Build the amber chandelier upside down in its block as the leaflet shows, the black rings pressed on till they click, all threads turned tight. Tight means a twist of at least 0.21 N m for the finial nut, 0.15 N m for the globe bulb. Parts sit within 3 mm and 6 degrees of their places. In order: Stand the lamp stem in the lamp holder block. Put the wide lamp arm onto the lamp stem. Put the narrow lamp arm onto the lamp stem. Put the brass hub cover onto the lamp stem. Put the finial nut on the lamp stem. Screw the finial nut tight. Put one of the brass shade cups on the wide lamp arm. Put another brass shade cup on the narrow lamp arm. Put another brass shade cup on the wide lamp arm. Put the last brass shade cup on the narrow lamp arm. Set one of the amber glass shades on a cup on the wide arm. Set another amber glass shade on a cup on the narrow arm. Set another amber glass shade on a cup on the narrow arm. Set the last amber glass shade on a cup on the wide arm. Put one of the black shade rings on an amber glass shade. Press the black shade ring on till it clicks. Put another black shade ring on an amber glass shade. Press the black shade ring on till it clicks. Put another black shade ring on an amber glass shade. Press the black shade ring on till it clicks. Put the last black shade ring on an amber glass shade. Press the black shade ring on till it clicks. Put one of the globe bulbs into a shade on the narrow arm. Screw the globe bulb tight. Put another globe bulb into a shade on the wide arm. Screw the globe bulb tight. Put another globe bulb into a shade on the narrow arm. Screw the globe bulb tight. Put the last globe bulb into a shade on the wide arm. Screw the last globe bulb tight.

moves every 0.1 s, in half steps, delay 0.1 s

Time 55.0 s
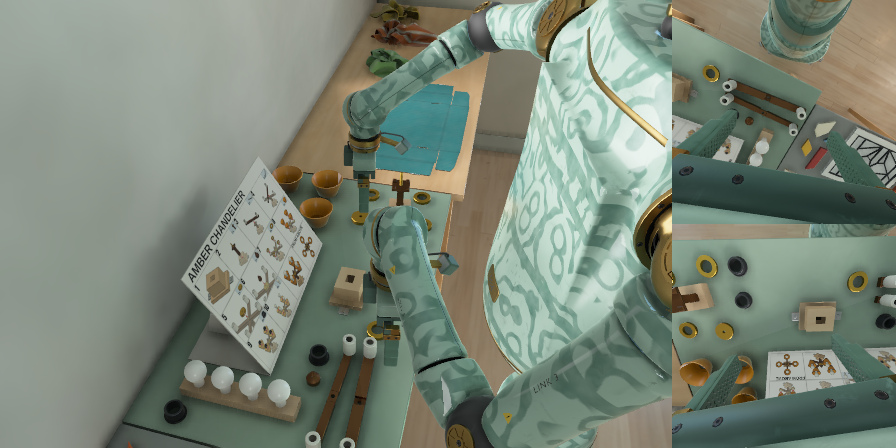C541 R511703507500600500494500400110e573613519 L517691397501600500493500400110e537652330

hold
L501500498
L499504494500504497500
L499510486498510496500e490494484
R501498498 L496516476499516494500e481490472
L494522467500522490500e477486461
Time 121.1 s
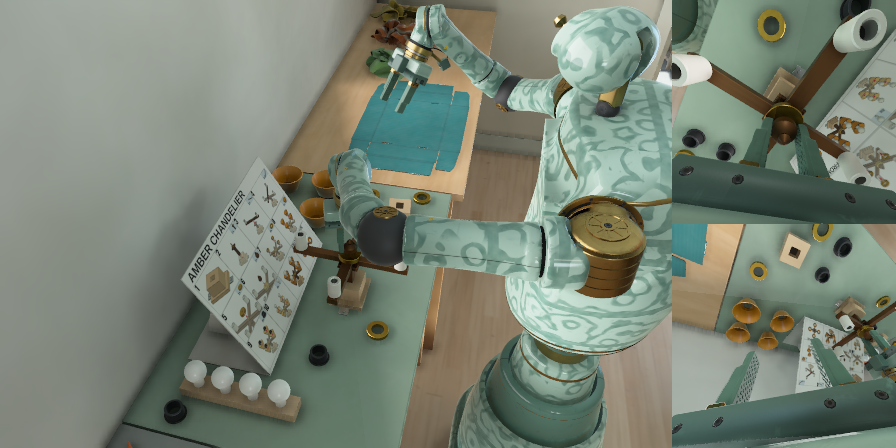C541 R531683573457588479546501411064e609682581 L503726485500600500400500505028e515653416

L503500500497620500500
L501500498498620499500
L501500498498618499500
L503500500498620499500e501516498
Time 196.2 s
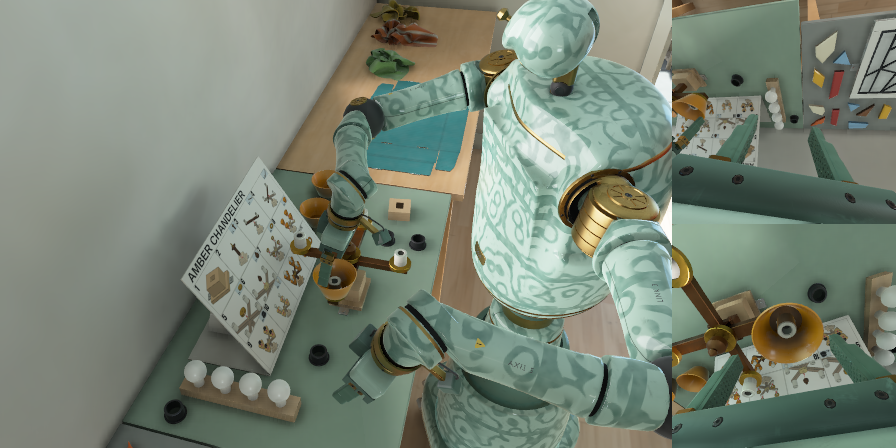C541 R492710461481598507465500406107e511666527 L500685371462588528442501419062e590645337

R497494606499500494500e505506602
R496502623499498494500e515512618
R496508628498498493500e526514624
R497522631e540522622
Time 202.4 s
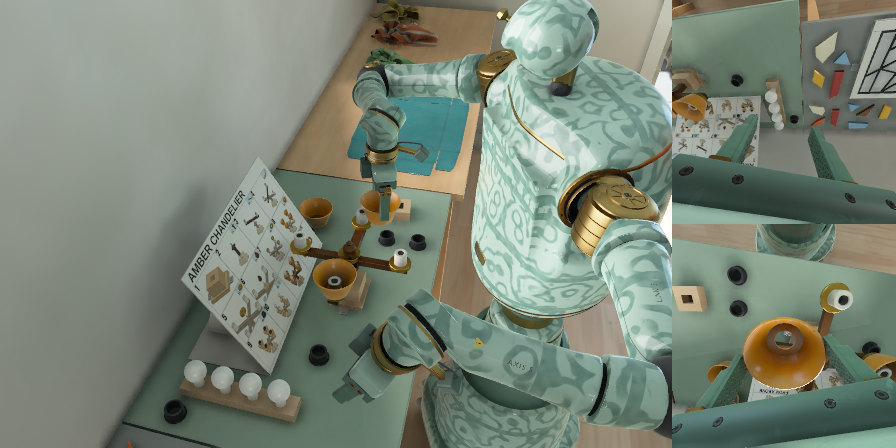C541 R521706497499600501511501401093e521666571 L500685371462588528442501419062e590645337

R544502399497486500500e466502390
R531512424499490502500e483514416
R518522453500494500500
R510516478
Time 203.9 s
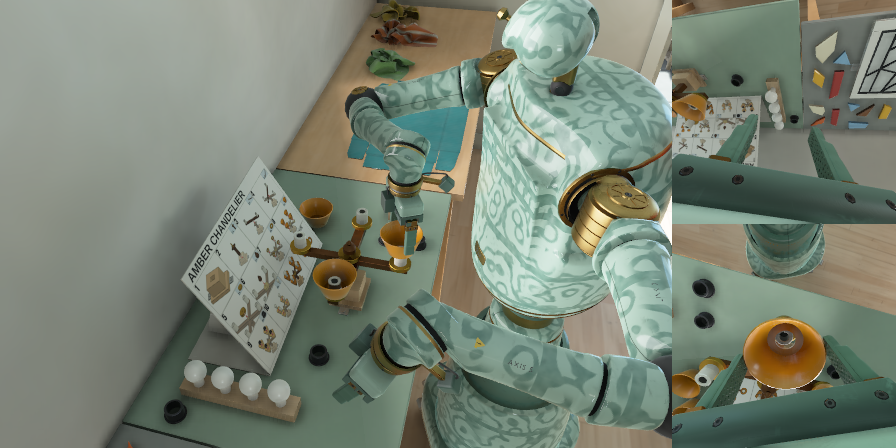C541 R529709477500600500521500402093e513669546 L500685371462588528442501419062e590645337

R502508501503500505500
R502510501503500503500
R502510501
R502510501
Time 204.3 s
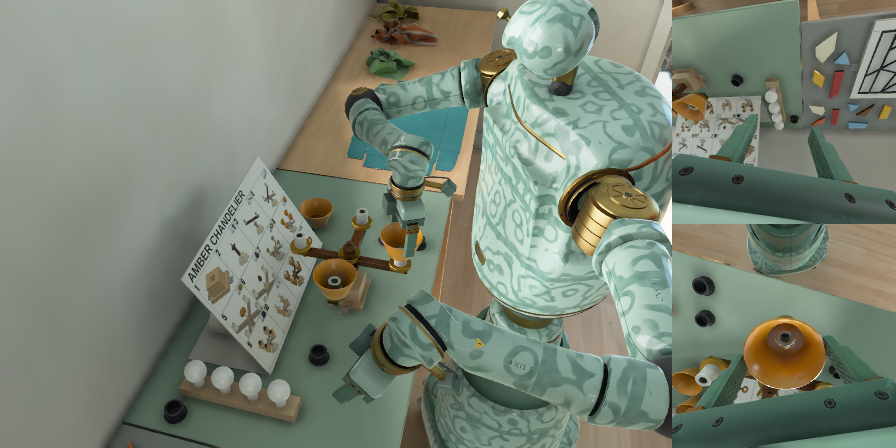C541 R529711477497600502521503402093e513669545 L500685371462588528442501419062e590645337

R500510500
R501510498
R503510500
R502510501
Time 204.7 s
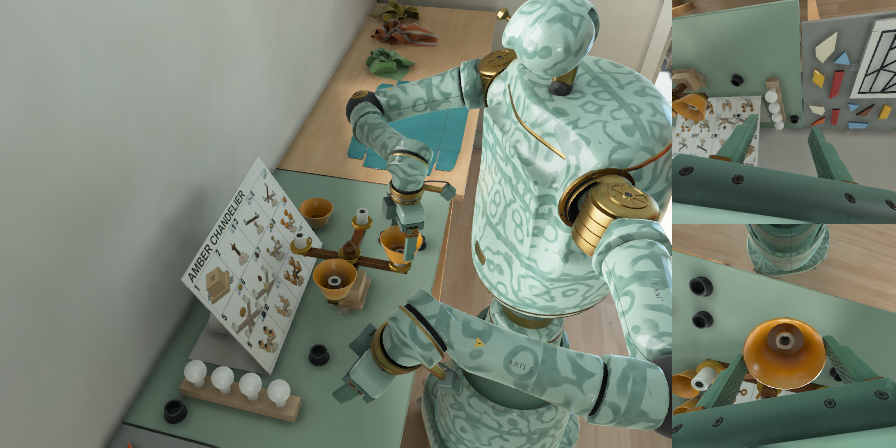C541 R529714477497600502521503402093e513671545 L500685371462588528442501419062e590645337

R500510500
R500510500
R502510501
R502510501
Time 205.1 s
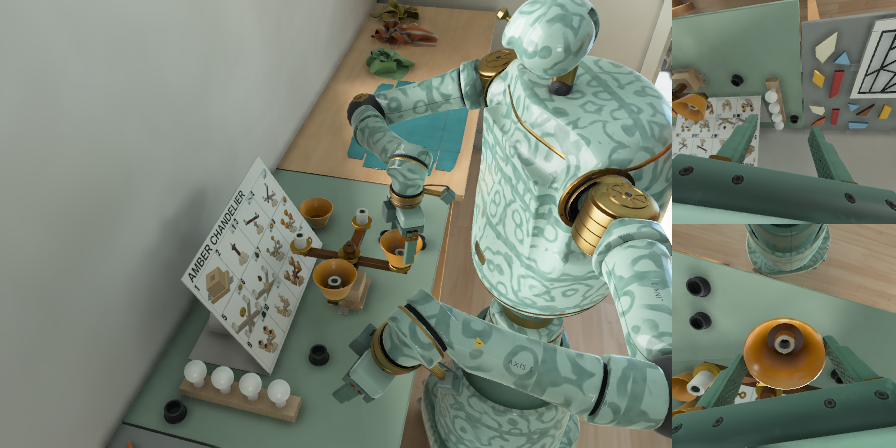C541 R529716477497600502521503402093e514673545 L500685371462588528442501419062e590645337

R500510500e506518499
R500510500
R502508501500500500514
hold
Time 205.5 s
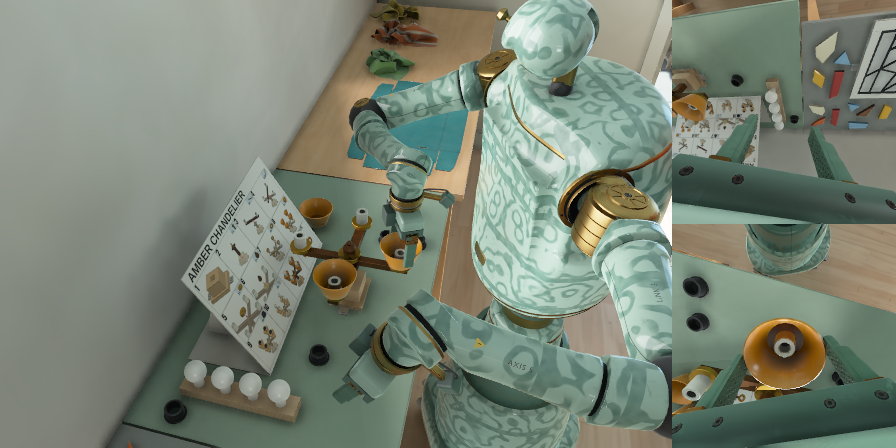C541 R529719477497600502521503402098e515676545 L500685371462588528442501419062e590645337

hold
R500500500
hold
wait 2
R500472500496500499500
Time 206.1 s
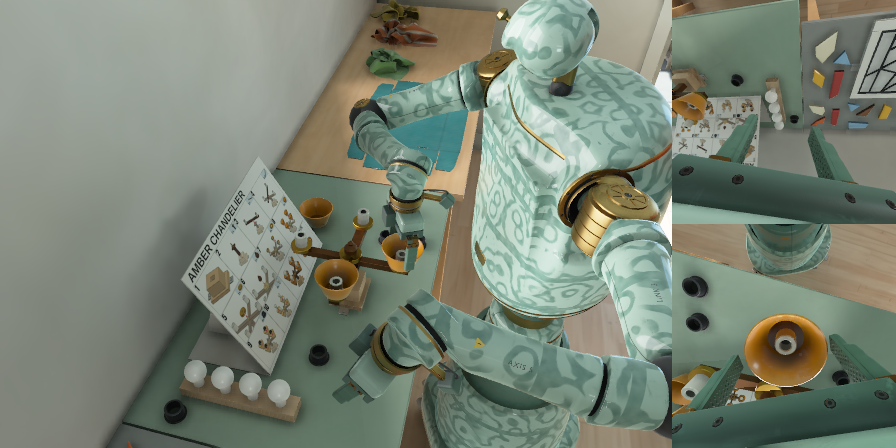C541 R529719477497600502521503402107e515677545 L500685371462588528442501419062e590645337

R496446505493500499500
R481442520494502501500
R464456538e501470547
R442468561500504503500e513482570
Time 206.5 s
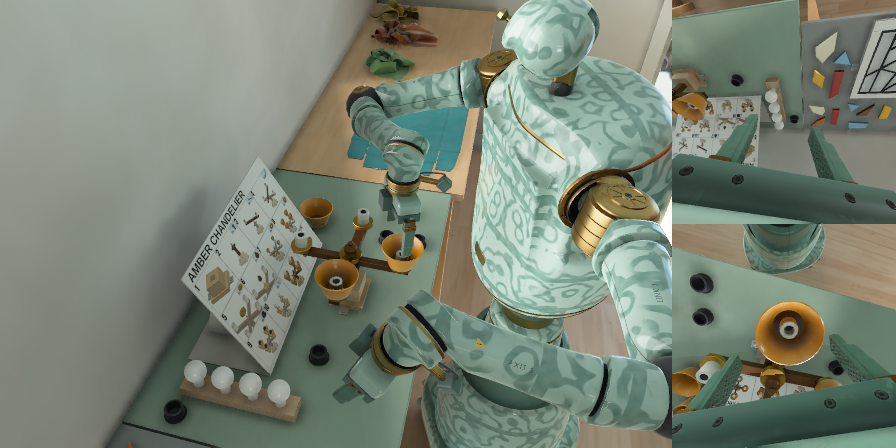C541 R526709480497600499520499402107e514670549 L500685371462588528442501419062e590645337

R422472581499508504500e525488587
R413474592499508507500e532490591
R410474595499508507500e536490583
R410474595501508506500e536490573
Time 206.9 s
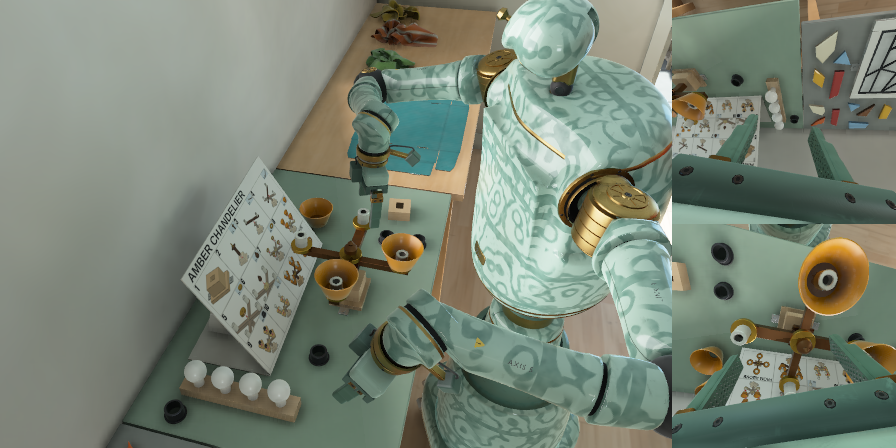C541 R510703497493600498516499401107e518667566 L500685371462588528442501419062e590645337

R409474596501508506500e535490562
R409474593502508507500e531492548
R409472593501508508500e527494537
R407472595501508508500e522494530
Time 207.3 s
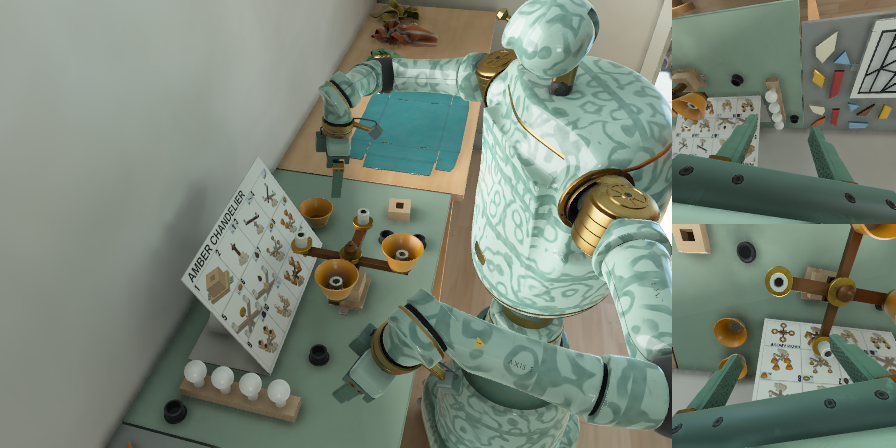C541 R491698517490599498510499400107e526665579 L500684371462588528442501419062e590645337

R409474596501508506503e515498520
R407474595501508506500
R409474593501508508500
R410476592501510508500
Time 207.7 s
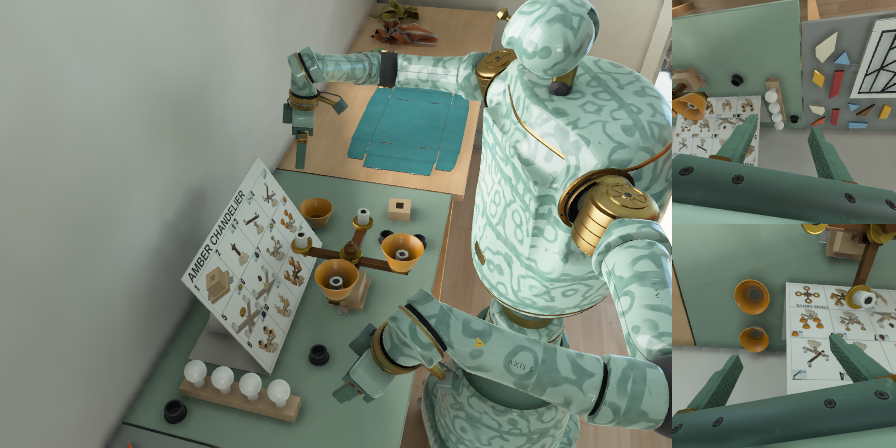C541 R471692537486599498504499400107e529664584 L500685371462588528442501419062e590645337

R411480590502510507500
R421492578502506507500e480506474
R434510565502506507500
R456542544
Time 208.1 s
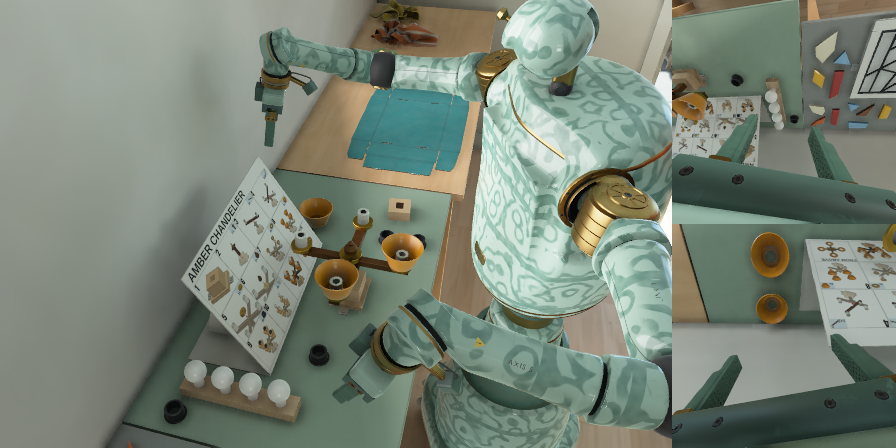C541 R454689556482598499499499400110e526663581 L500685371462588528442501419062e590645337

R473570527
R483598515
R489622507500502503500
R494634501
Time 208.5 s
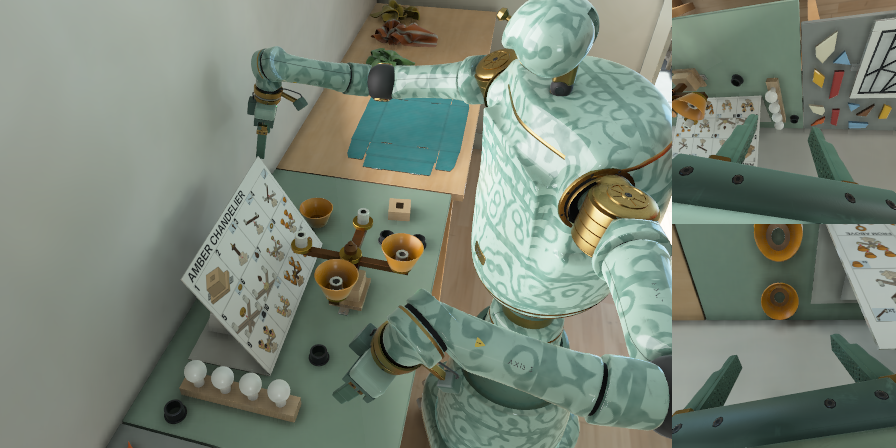C541 R448705562481598500497499400110e526670578 L500685371462588528442501419062e590645337

R498634496
R501630493
R502622494
R502598494
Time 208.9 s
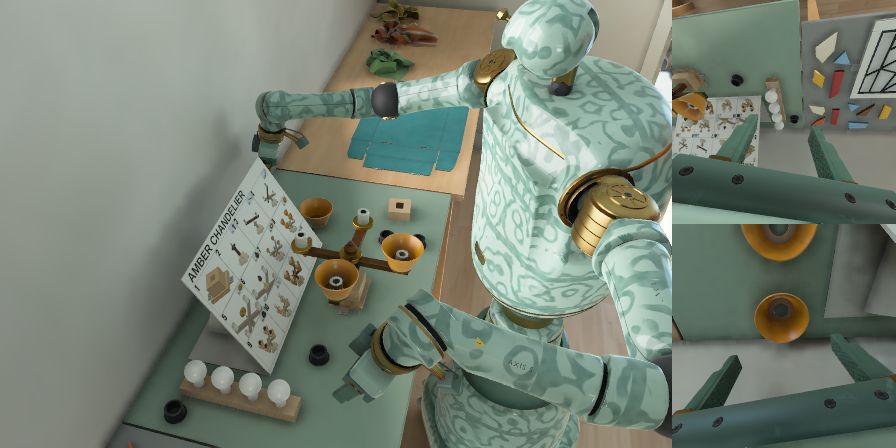C541 R448733562480598500496499400110e529681575 L500685371462588528442501419062e590645337

R501570496
R501536496
hold
R501502498
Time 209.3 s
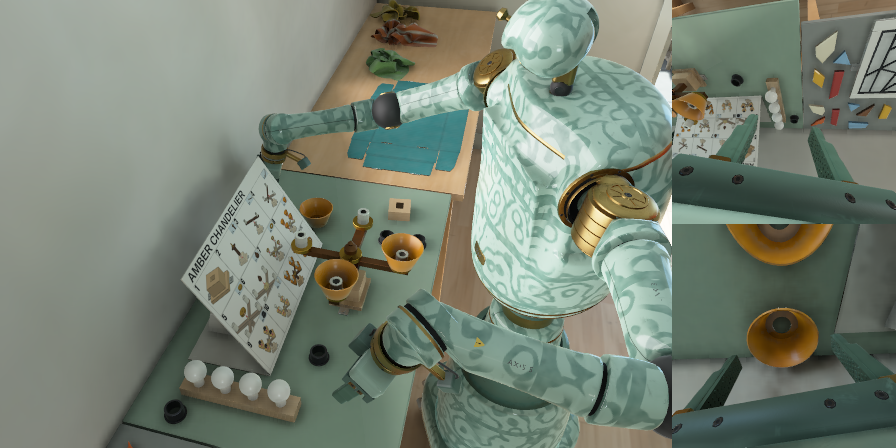C541 R448745561480598500496499400110e530687571 L500685371462588528442501419062e590645337

hold
R501504498
R501524498
R501542498503500500500
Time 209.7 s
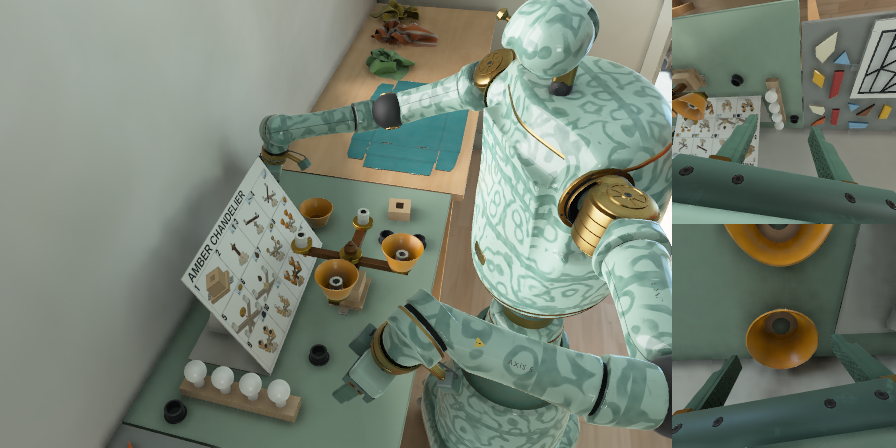C541 R448746561480598500496499400110e530687571 L500685371462588528442501419062e590645337

R500536500
R500516500
hold
hold
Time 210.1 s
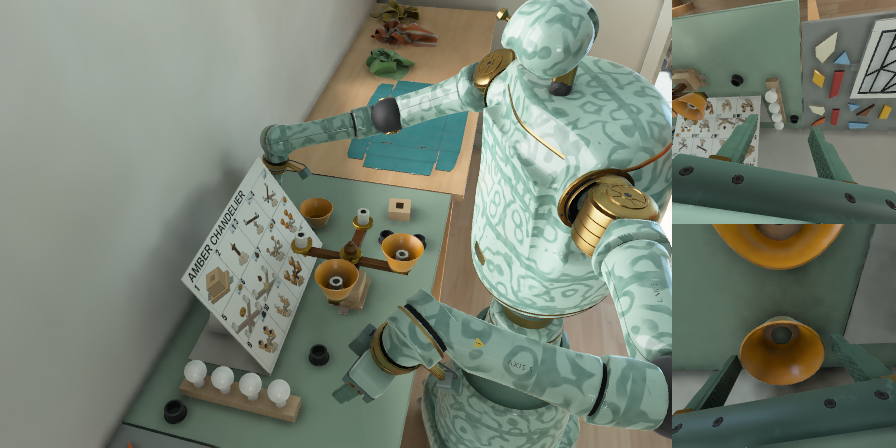C541 R448752561480598501496500400110e530689569 L500685371462588528442501419062e590645337

R500498500500500500460
R500500500500500500460
R500500500500500500460
R500500500500500500490
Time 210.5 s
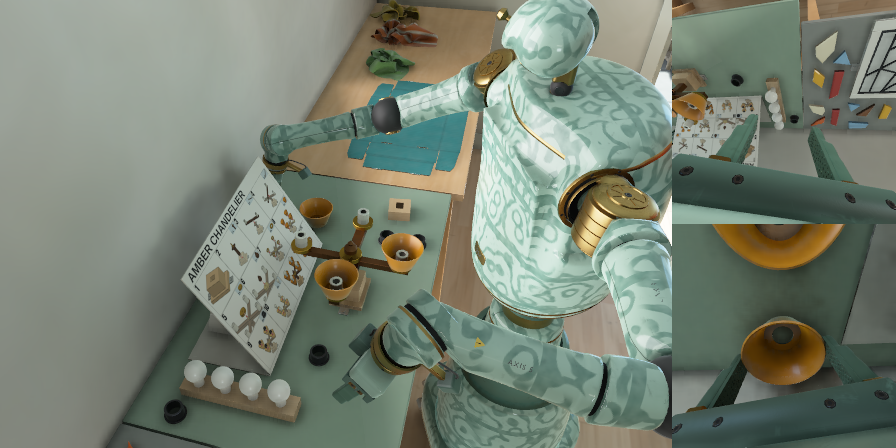C541 R448752561480598501496500400091e530689568 L500685371462588528442501419062e590645337

R500500500500500500490
R500500500500500500490
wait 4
R501468498
R501432498
R501398498
R503378497
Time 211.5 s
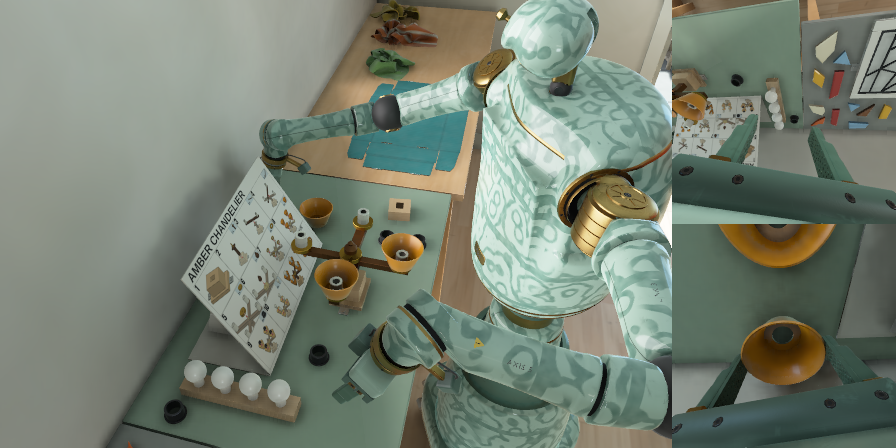C541 R448746561480598501496500400091e530687571 L500685371462588528442501419062e590645337

R504366495
R502362494
R503362493
R504362488
